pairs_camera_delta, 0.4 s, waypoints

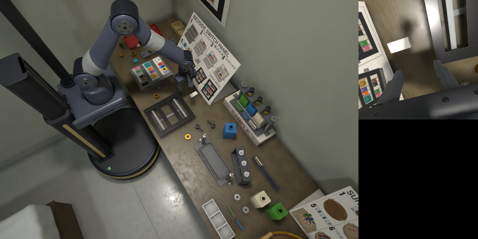R 33 -185 1224, 2 40 91, -83 52 -21, 57. Base. Camera 1122, -3 -41 -91

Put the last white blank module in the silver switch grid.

position x=+51 y=+22 z=+2 rotation rx=-0.4 ry=-0.3 rz=-1.0
